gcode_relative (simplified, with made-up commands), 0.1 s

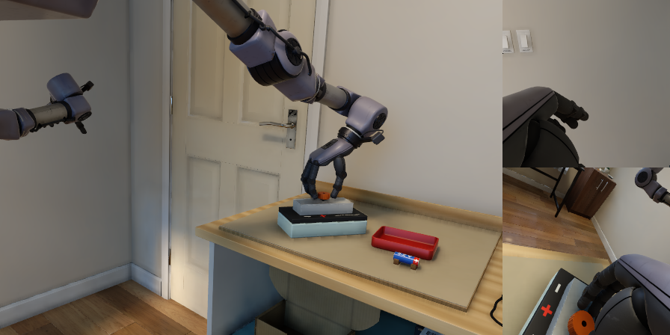R 477 -448 906, 0 0 -100, -52 85 0, 35, tips 16 21 124, 23 71 126, 5 71 126, -13 68 122, -32 68 110. L 517 407 1005, 61 14 -78, -8 -97 -24, 96, tips 15 12 123, 26 -105 124, 5 -106 125, -16 -106 122, -40 -102 103. Base. Camera -480 -624 1151, 91 36 -20, 37 -93 5

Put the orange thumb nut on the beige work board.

T1 G91 G1 X0.0 Y-0.2 Z-0.4 A0.0 B0.0 C-7.5 S34.2
